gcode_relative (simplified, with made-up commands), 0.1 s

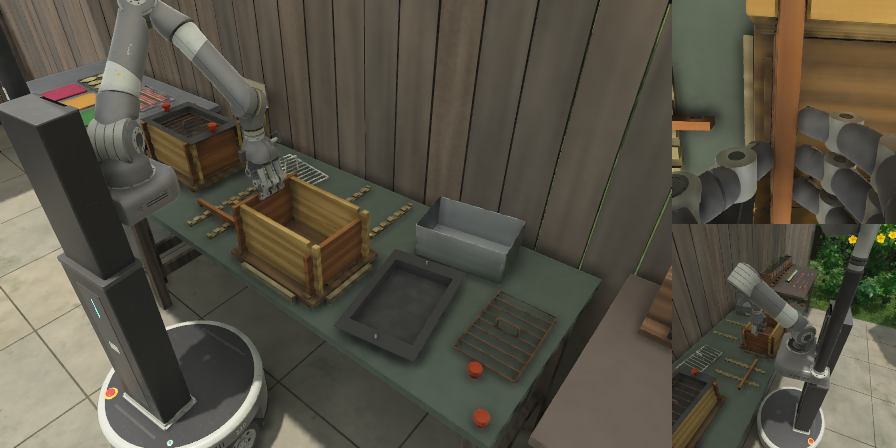R 372 -202 205, 0 -6 -100, -12 -99 6, 13, tips 0 -19 176, 30 17 178, 0 18 178, -30 18 178. Base. Camera -533 -1165 1016, 64 49 -59, 58 -81 -4

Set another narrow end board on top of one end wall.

G91 G1 X0.0 Y0.0 Z0.0 A0.0 B0.0 C0.0 S19.0
